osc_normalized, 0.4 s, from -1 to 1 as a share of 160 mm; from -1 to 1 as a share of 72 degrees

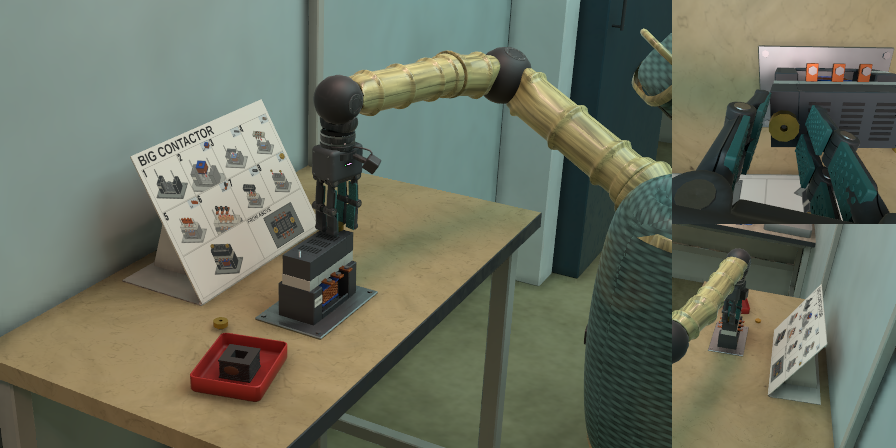R 675 35 151, 0 0 -100, 35 94 0, 37. Camera -101 1670 937, 39 -83 -40, -90 -44 1

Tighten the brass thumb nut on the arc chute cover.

[-0.003, 0.001, 0.002, 0.000, 0.000, 0.070, 0.78]
